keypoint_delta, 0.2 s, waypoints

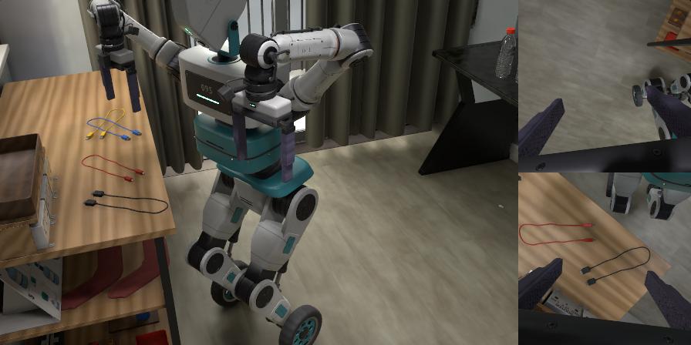R -438 684 1551, 0 100 0, 71 0 -71, 128. L -15 630 1058, 0 100 0, -71 0 71, 128. Base. Camera 991, -2 52 85, 100 4 0

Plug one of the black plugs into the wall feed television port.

R495518496507500495478500493 L500500500 B500500500
